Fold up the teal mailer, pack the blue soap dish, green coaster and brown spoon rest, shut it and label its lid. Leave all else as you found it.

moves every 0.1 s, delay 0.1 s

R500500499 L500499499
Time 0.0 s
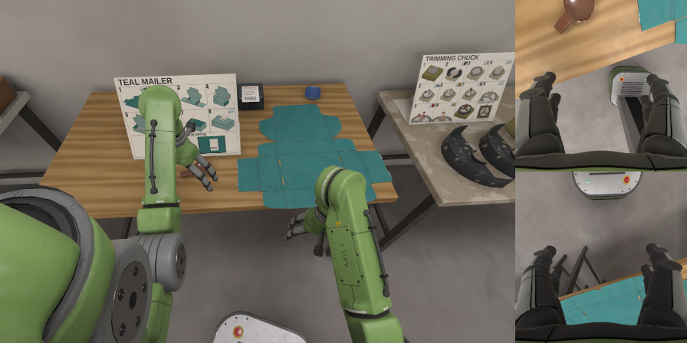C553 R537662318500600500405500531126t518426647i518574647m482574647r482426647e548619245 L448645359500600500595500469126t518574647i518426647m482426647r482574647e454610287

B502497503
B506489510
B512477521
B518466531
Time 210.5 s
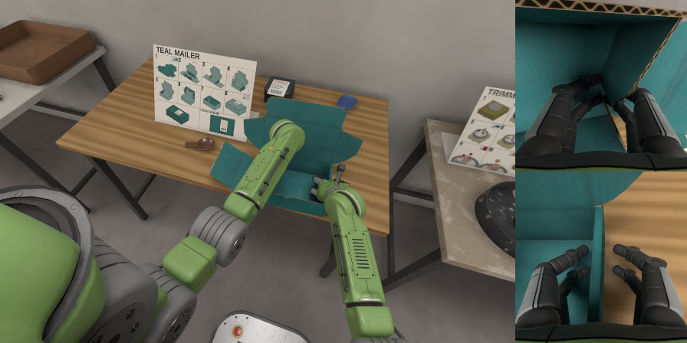C553 R557674371511569572598505480035t519474646i518526647m482526646r482473647e550627250 L503677379477596514407474525000t518509648i518495645m482496645r482511648e479622305

R501526498508503497500
R501529497508504496500
R501530496508504496500
R496527497
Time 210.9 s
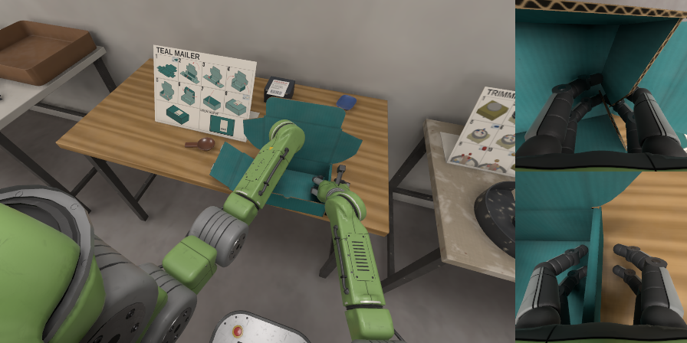C553 R558675372512565575598502482036t519474646i518526647m482526646r482473646e549629249 L503677380477596514407474525000t518509648i518495645m482496645r482511648e478622305

hold
Rr500501501
Rt500502500i500497500m500498500
Rt500504500i500495500m500495500r500503501
Ri500495500
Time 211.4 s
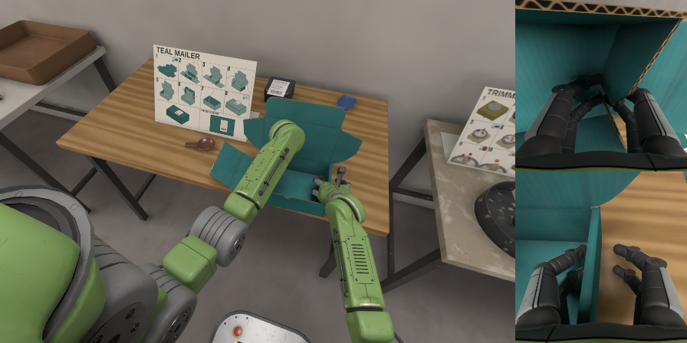C553 R559675372513564576598501483034t519475646i518525647m482525646r482473646e550629249 L503677380477596514407474525000t517509648i518495645m482496645r482511648e479622305

Rt500504500i500495500m500495500
Rt500504500i500495500m500495500r500503501
Rt500504500i500495500m500495500r500504501
Rt500504501i500495500m500495501
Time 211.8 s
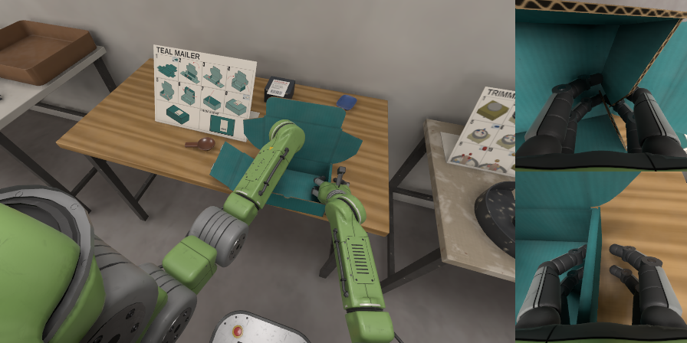C553 R559675372512564576598501483022t519480646i518519647m482519646r482474646e550629249 L503677380477596514407474525000t517509648i518495645m482496645r482511648e479622305

Rt500504500i500495499m500495500
Rt500499500i500495500m500495500r500504500
Ri500495500m500494500
Ri500496500m500495500r500505500
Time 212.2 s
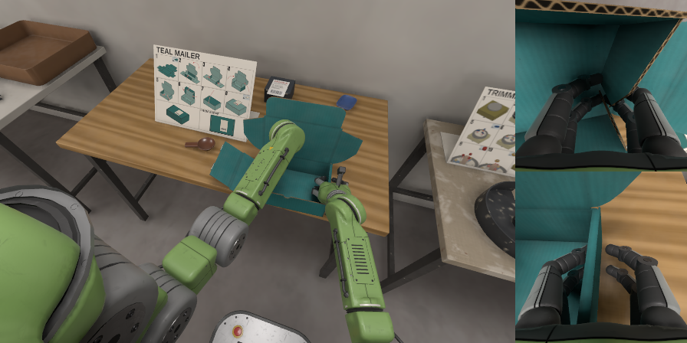C553 R559675373512564576598501483015t519482647i518513647m482514647r482474646e550629249 L503677380477596514407474525000t517509648i518495645m482496645r482511648e479622305

Ri500495500m500494500
Ri500495500m500494499
Ri500495500m500494500
Rt500502500i500498499m500497499r500502500
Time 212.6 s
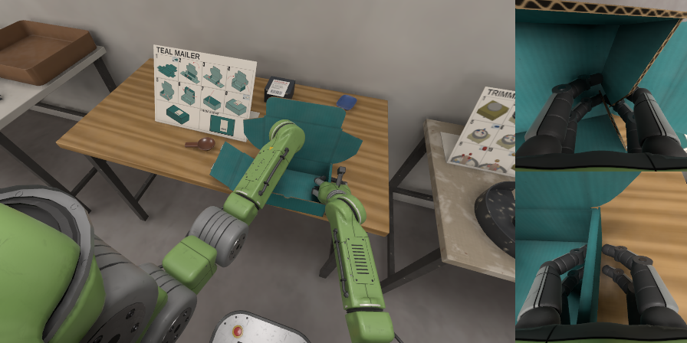C553 R559675373512564576598501483011t519481647i518507647m482507647r482474646e550629249 L503677380477596514407474525000t517509648i518495645m482496645r482511648e479622305

Rt500506499i500494497m500494497r500508499
Rt500508497i500491495m500491495r500511497
Rm500492496
Rm500492496r500512497
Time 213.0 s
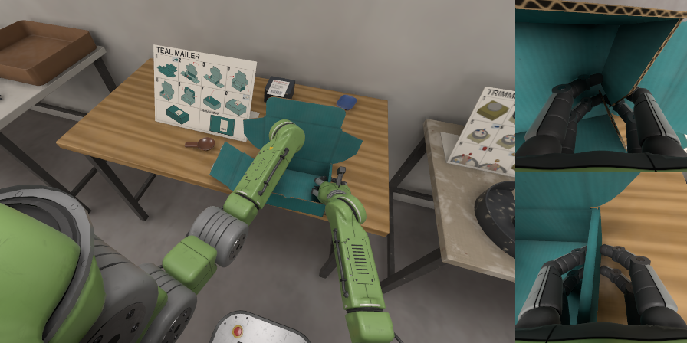C553 R559675373512564576598502483006t519483646i518505646m482504646r482477646e550629249 L503677380477596514407474525000t517509648i518495645m482496645r482511648e479622305

Rr500506499
Ri500492497
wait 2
Rt500503499i500496498m500496498r500502499
Rt500501500i500500499m500499500r500501500
Rt500499500i500501500m500501500r500499500
Rt500498500i500502500m500502500r500498500
Rt500498500i500502500m500502500r500497500
Rt500497500i500503500m500503500r500496501
Rt500492500i500513501m500514501r500487502
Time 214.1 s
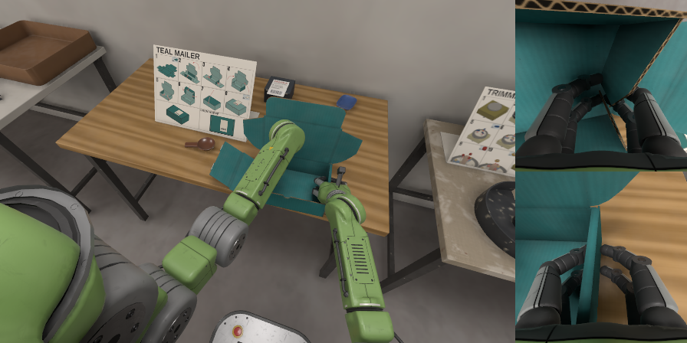C553 R559675372513564576598501482010t519481646i518507646m482506646r482481644e550629249 L503677380477596514407474525000t517509648i518495645m482496645r482511648e479622305

Ri500518501m500519501r500483503
Rt500496501r500481503
Rr500480502
Ri500504500m500504500r500481502
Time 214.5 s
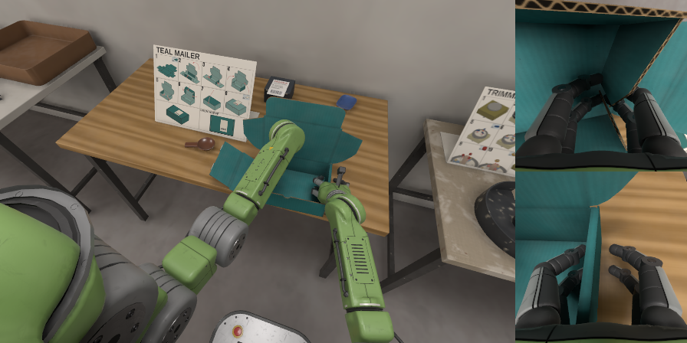C553 R559675372513564576598502482034t519474647i518523647m482523647r482474645e550629249 L503677380477596514407474525000t517509648i518495645m482496645r482511648e478622305

Rr500482503
R494520497502505500500r500485503
R494509497498505500500
R494501498496504499500r500486502
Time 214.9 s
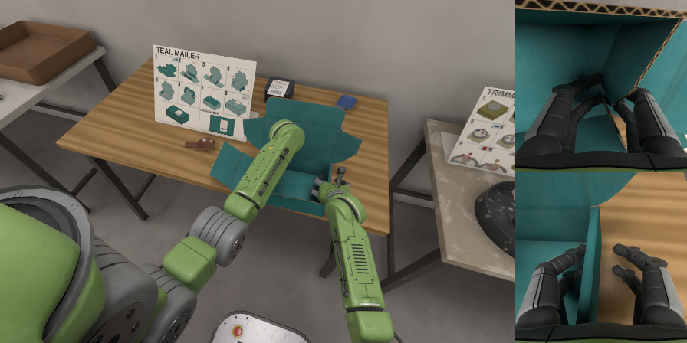C553 R558675372511565575598504481036t519474647i518526647m482526647r482466646e549628249 L503677380477596514407474525000t518509648i518495645m482496645r482511648e478622305

R497497498496503497500
R497492499497502498500r500492501
R497489500498502498500r500506500
R499491499498502498500r500513499
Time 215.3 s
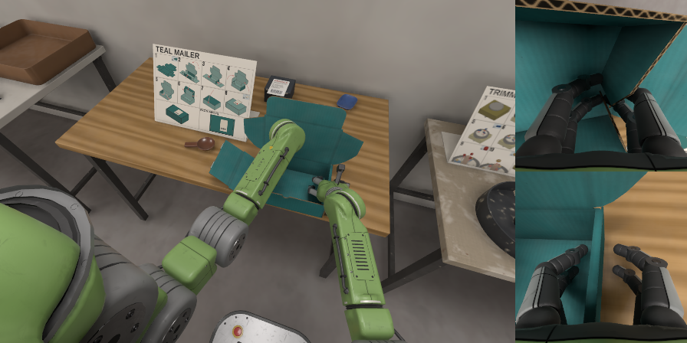C553 R557673370513570571598503480036t519474647i518526647m482526647r482454648e549626249 L503677379477596513407475526000t517509648i518495645m482496645r482511647e479622304

R500496499r500515499
R500498499r500511499
Rr500508500
Rr500506500
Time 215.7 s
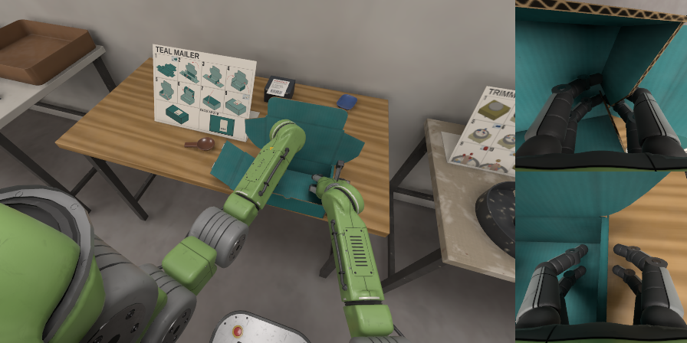C553 R557671370515570570598501478036t519474647i518526647m482526647r482469647e549626249 L503677379477596513407475526000t517509648i518495645m482496645r482511647e478622304

R498495498498501501500 L496502500499501497500
R495487496493501502500 L491505501497501491500
R492480495490502503500 L489504502496501486500t501493497i500508497m500506497r500489496
R491478495488502503500 L489502502495501483500t500501500i500501500m500501500r500501500
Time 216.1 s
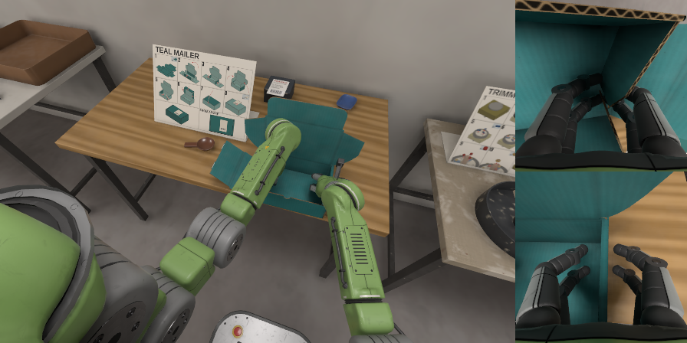C553 R555668370514575565597502477036t519474647i518526647m482526647r482474647e548623252 L502677379486598511405483527000t517508647i518494645m482496645r482510647e474622304

R492477495487501503500 L490499502495500486500t500502501i500499500m500499500r500502501
R495477494486501503500 L490496502497500492500t500503500r500503500
R498475494486500504500e501482523 L493495501t500501500i500501499m500501499r500501500
R499475493486500504500e501484525 Lt500501500i500500499m500500499r500501500
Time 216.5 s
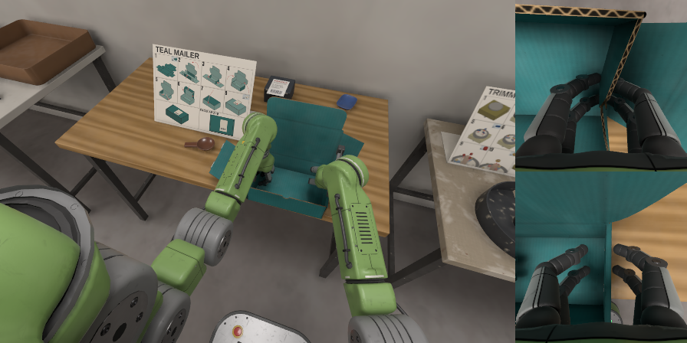C553 R553659366512586550597501475036t519474647i518526647m482526647r482474647e548616259 L499677380502600506404500528002t517511648i518493646m482494645r482512647e470622304

R495479495487499505500e501485526 L499491499t501506500i500493500m500493501r500506500
R486489500489499507500 L498483500t501511499i500488501m500486502r500510500
R478498505491499509500 L497473499t501503499i500494501m500493501r500503499
R475501507492499510500 L497464496t501504499i500492501m500491501r500505499
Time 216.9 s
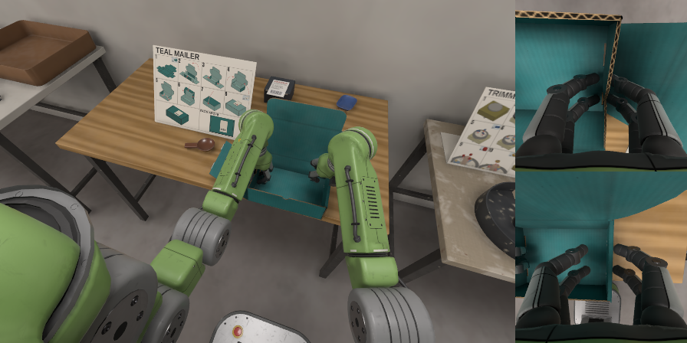C553 R548654366504593535597505475036t519474647i518526647m482526647r482474647e548611269 L498672380502600507404500528017t518518647i518485646m482486646r482519647e470620304

R481499505494499508500 L497457495t501505499i500493500m500493500r500505499
R491499501 L497455494m500493500r500504500
R498499499 L498465494t500503500i500496500m500496500
L499481496
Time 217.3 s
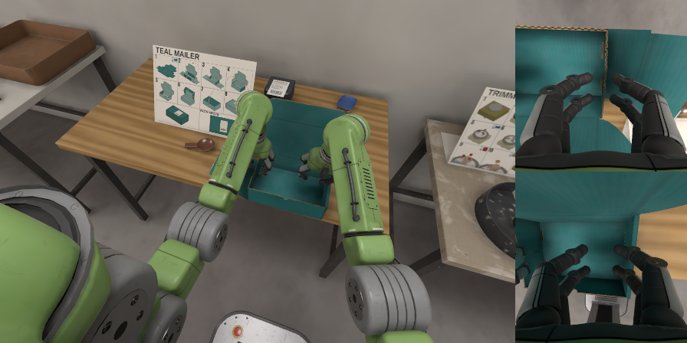C553 R542654367495596528596512476036t519474647i518526647m482526647r482474647e548608273 L497655378502600507404500528029t519523646i518478646m482479646r482523647e470613303

R501499499
hold
hold
R494514500 L490495501494483496500t500495500i500505500m500504500r500495500
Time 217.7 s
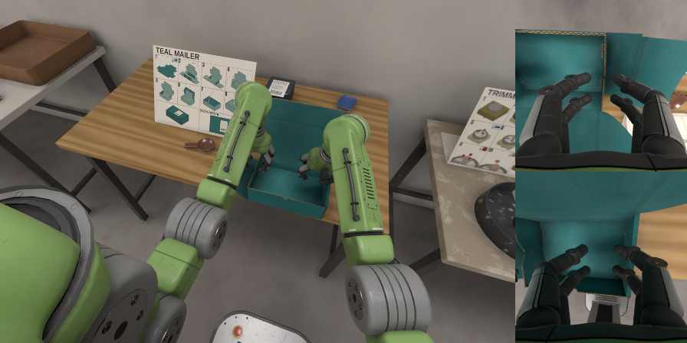C553 R542654367495596529596512476036t519474647i518526647m482526647r482474647e548608273 L496653378502600506404500528030t518523647i518477646m482478646r482523647e470612304

R489528501500501500500 L480490502487465493500
R486536502 L474489504484458492500t500495500i500505500m500504500r500495500
R487534502 L474492505483458493500t500499500i500501500m500501500r500498500
R492534499 L474494506482458493500t500495498i500506498m500506498r500493498e483479523
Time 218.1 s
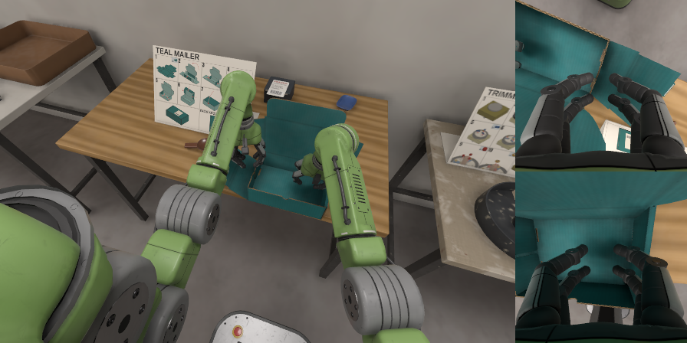C553 R538665368496596528596512475036t519474647i518526647m482526647r482474647e546613274 L489650379512599492403510480020t518518647i518482646m482481646r482518647e464600311

R497531497 L474495507482458494500t500498500i500502500m500502500r500498500e481487523
R499523498 L474498507481459495500t500498499i500503499m500503499r500496499
R500514501 L474500508480460496500t500495498i500508497m500508497r500492497
R500511502 L473502507478460497500t500501501i500499501m500500501r500501501
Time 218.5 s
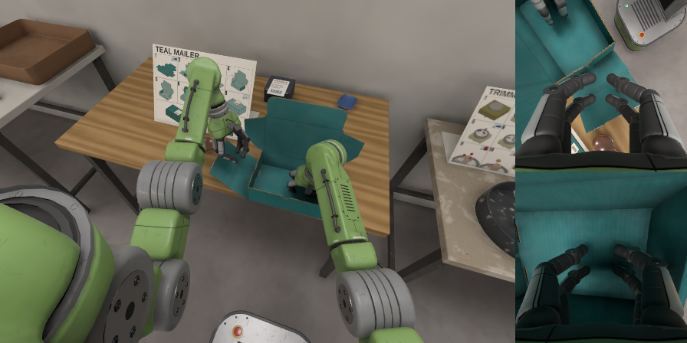C553 R536676368496596528596512475036t519474647i518526647m482525646r482474647e546616273 L478647382530593477433503426014t518515646i518485646m482485645r482514646e456592320

R500513502m500501501 L474504507477461497500
R499513501m500502502 L474507506476461497500r500505502
Rm500504503 L476508505476461497500
Rm500506504 L477510502475462497500
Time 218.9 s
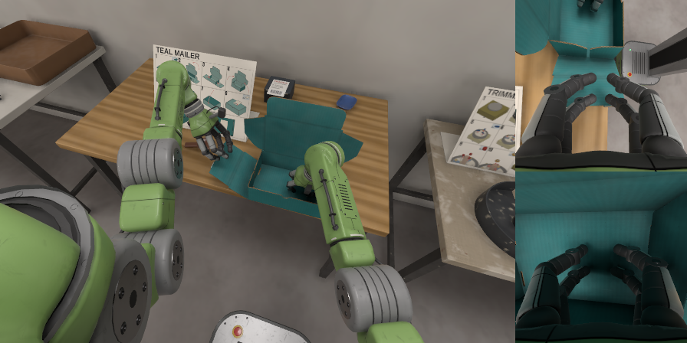C553 R537677370496596529596511475036t519474647i518526647m482522643r482474647e546616276 L468649385550581470483475405015t518516647i518485647m482485646r482515647e446592329

Rm500507505 L478511500473463497500
Rm500508506 L481513499472464496500
Rm500509506 L483516498471465495500
Rm500510506 L485519496470467495500
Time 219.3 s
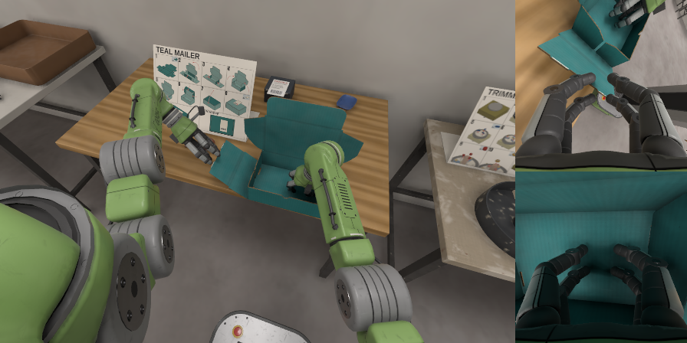C553 R537677370497596528596511475036t519474647i518526647m482522644r482474647e546616276 L460654385570566473528439426016t518516647i518484647m482485647r482516647e435596331

Rm500510506 L487520496469468494500
Rm500511506 L489522496468468493500
Rm500512506 L491522496469471492500
L495514498481482495500
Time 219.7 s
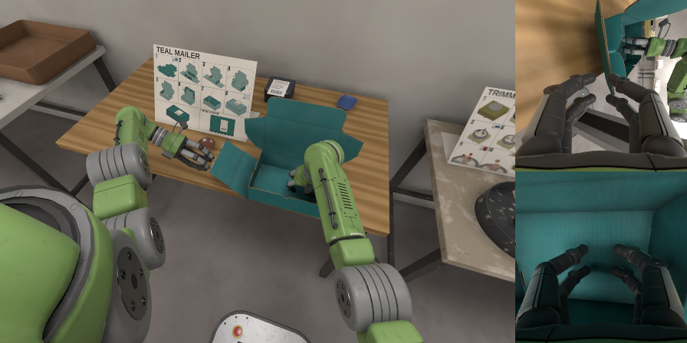C553 R537676370497596528596511475036t519474647i518526647m482523645r482474647e546615276 L455662384587547483543412480016t518516647i518484647m482485647r482516647e427602330

Rm500513506
Rm500513505 L501501501499499501500
Rm500514505
Rm500515505
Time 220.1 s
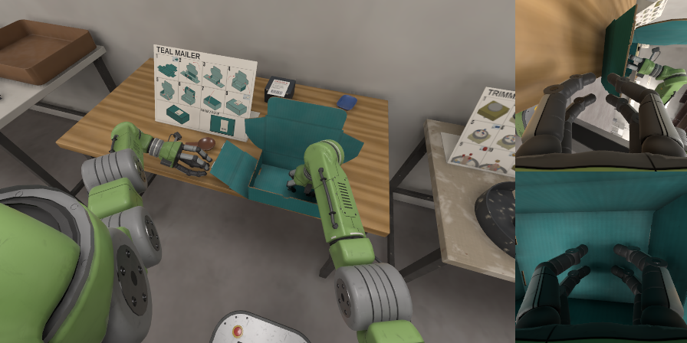C553 R537676371497596528596511475036t519474647i518526647m482523646r482474647e546615277 L454665384590542487542409495016t518516647i518484647m482485647r482516647e427603329

Rm500516505
hold
Rm500517505
Rm500517505 L502500501
Rm500518505
hold
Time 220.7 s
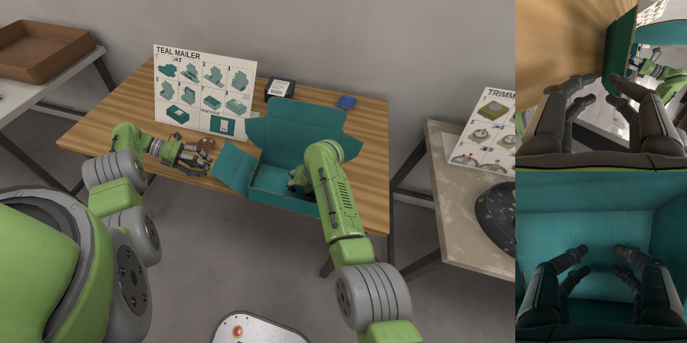C553 R537676371497596528596511475036t519474647i518526647m482524646r482474647e546615277 L454665384590543487542410495016t518516647i518484647m482485647r482516647e427603329

Rm500519505
hold
Rm500520505 L505503499t500499500i500501500r500499500e503507496
L511508496500499500500e508517489
Rm500520504 L515512493500499499500e511523485
